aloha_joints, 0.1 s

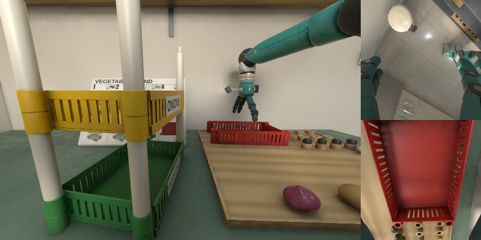R joints 87 85 -85 54 -74 84 -152, 486 -608 960, -1 -1 -100, 76 -65 0, 126, tips 0 -101 126, 12 102 129, -12 101 129. L joints 99 134 -74 115 -66 101 -84, 234 522 1116, 0 0 -100, 0 -100 0, 126, tips 0 75 145, 12 -74 147, -12 -74 147. Torso joints 467. Base. Head -36 12. Camera 183 -55 1069, 79 -57 -21, -59 -81 0
[1.731, 2.342, -1.284, 2.009, -1.147, 1.760, -1.464, 1.00, 0.000, 0.075, 0.145, 0.012, -0.074, 0.147, -0.012, -0.074, 0.147, 1.515, 1.483, -1.477, 0.951, -1.288, 1.460, -2.649, 1.00, 0.000, -0.101, 0.126, 0.012, 0.102, 0.129, -0.012, 0.101, 0.129, 0.467, 0.000, 0.000, 0.000, -0.628, 0.209]

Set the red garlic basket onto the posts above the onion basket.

[1.731, 2.341, -1.284, 2.009, -1.147, 1.760, -1.464, 1.00, 0.000, 0.075, 0.145, 0.012, -0.074, 0.147, -0.012, -0.074, 0.147, 1.464, 1.466, -1.477, 0.955, -1.281, 1.398, -2.644, 1.00, 0.000, -0.102, 0.126, 0.012, 0.102, 0.129, -0.012, 0.102, 0.129, 0.467, 0.000, 0.000, 0.000, -0.629, 0.208]
